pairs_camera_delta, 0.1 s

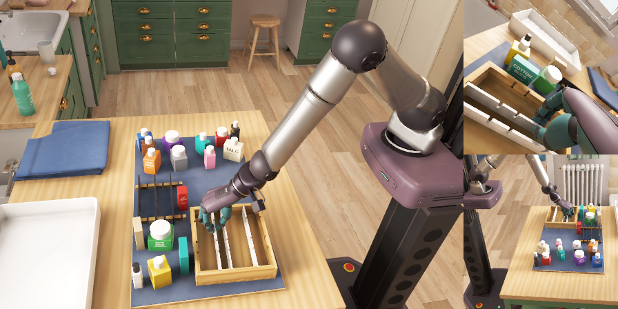R -46 196 1055, -8 78 62, -99 0 -13, 0, tips 15 39 124, 23 53 125, 7 54 125, -10 43 56, -22 42 51. Base. Camera 872, 6 -78 -63

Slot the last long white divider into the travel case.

position x=+0 y=+1 z=+0 rotation rx=+0.0 ry=+0.0 rz=+0.0 thumb thumb_x=+0 thumb_y=-1 thumb_z=+0 index index_x=+0 index_y=+1 index_z=+0 middle middle_x=+0 middle_y=+1 middle_z=+0 ring ring_x=+0 ring_y=-1 ring_z=+0 little little_x=+0 little_y=+0 little_z=+0 | base forward=+0 left=+0 turn_left=+0.0
